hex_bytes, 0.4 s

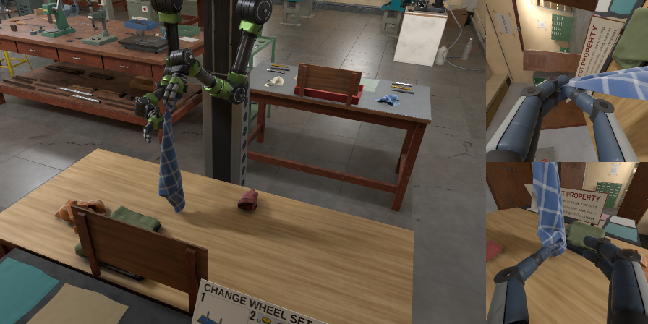R -347 792 1439, 15 21 -97, -97 -16 -18, 49, tips 0 -34 145, 12 33 147, -12 32 147. L -257 566 1293, -12 19 -97, 0 98 19, 0, tips 0 0 143, 12 -5 149, -12 -1 145. Base. Camera 1832, 2 53 85, 100 -3 0

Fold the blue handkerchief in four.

7B27A08AB6DC84672F9B58008008008008008008008008008467D982891857D7E1FFF800800800800800800800800800800800800
